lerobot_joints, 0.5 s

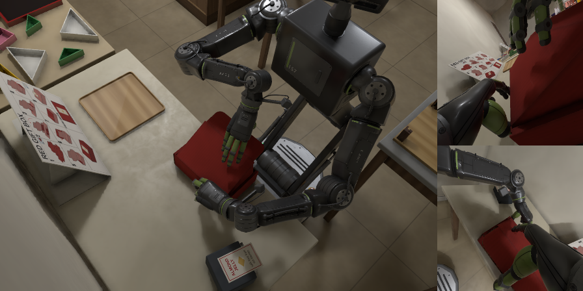R joints 71 19 -70 125 50 -101 68, 370 23 154, -7 -3 -100, 90 43 -8, 96, tips 15 -12 123, 24 116 119, 4 141 112, -16 139 103, -32 106 102. L joints 49 23 -41 67 97 -69 -60, 546 51 49, -4 -38 -92, -18 91 -37, 60, tips 15 -10 124, 24 -84 126, 7 -84 125, -10 -40 66, -21 -39 60. Torso joints 415. Base. Camera 881 418 1171, -37 -37 -85, -76 65 5
{"right_j1.pos": 71.1, "right_j2.pos": 18.6, "right_j3.pos": -70.3, "right_j4.pos": 125.4, "right_j5.pos": 50.1, "right_j6.pos": -100.6, "right_j7.pos": 67.6, "right_grip.pos": 100, "right_thumb_x.pos": 15.2, "right_thumb_y.pos": -12.3, "right_thumb_z.pos": 122.7, "right_index_x.pos": 24.1, "right_index_y.pos": 115.6, "right_index_z.pos": 119.5, "right_middle_x.pos": 4.1, "right_middle_y.pos": 141.1, "right_middle_z.pos": 111.5, "right_ring_x.pos": -16.4, "right_ring_y.pos": 139.2, "right_ring_z.pos": 102.9, "right_little_x.pos": -32.1, "right_little_y.pos": 105.6, "right_little_z.pos": 101.6, "left_j1.pos": 49.1, "left_j2.pos": 22.8, "left_j3.pos": -41.1, "left_j4.pos": 67.1, "left_j5.pos": 96.8, "left_j6.pos": -69.5, "left_j7.pos": -59.9, "left_grip.pos": 62, "left_thumb_x.pos": 15.1, "left_thumb_y.pos": -9.6, "left_thumb_z.pos": 123.9, "left_index_x.pos": 23.6, "left_index_y.pos": -84.4, "left_index_z.pos": 125.9, "left_middle_x.pos": 6.5, "left_middle_y.pos": -84.2, "left_middle_z.pos": 125.2, "left_ring_x.pos": -9.9, "left_ring_y.pos": -40.3, "left_ring_z.pos": 66.0, "left_little_x.pos": -21.3, "left_little_y.pos": -38.9, "left_little_z.pos": 59.6, "t1.pos": 414.6, "forward.pos": 0.0, "left.pos": 0.0, "turn_left.pos": 0.0}

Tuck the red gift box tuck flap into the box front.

{"right_j1.pos": 67.1, "right_j2.pos": 21.6, "right_j3.pos": -74.6, "right_j4.pos": 125.3, "right_j5.pos": 37.9, "right_j6.pos": -92.8, "right_j7.pos": 66.0, "right_grip.pos": 100, "right_thumb_x.pos": 15.1, "right_thumb_y.pos": -12.0, "right_thumb_z.pos": 122.8, "right_index_x.pos": 25.1, "right_index_y.pos": 124.9, "right_index_z.pos": 113.8, "right_middle_x.pos": 4.1, "right_middle_y.pos": 143.5, "right_middle_z.pos": 110.6, "right_ring_x.pos": -16.3, "right_ring_y.pos": 138.8, "right_ring_z.pos": 103.5, "right_little_x.pos": -33.5, "right_little_y.pos": 109.0, "right_little_z.pos": 98.7, "left_j1.pos": 49.1, "left_j2.pos": 22.8, "left_j3.pos": -41.1, "left_j4.pos": 66.9, "left_j5.pos": 96.9, "left_j6.pos": -69.5, "left_j7.pos": -60.0, "left_grip.pos": 62, "left_thumb_x.pos": 15.3, "left_thumb_y.pos": -9.6, "left_thumb_z.pos": 124.8, "left_index_x.pos": 23.6, "left_index_y.pos": -84.4, "left_index_z.pos": 124.9, "left_middle_x.pos": 6.5, "left_middle_y.pos": -84.0, "left_middle_z.pos": 125.3, "left_ring_x.pos": -10.3, "left_ring_y.pos": -40.3, "left_ring_z.pos": 66.2, "left_little_x.pos": -21.3, "left_little_y.pos": -38.9, "left_little_z.pos": 58.8, "t1.pos": 414.6, "forward.pos": 0.0, "left.pos": 0.0, "turn_left.pos": 0.0}
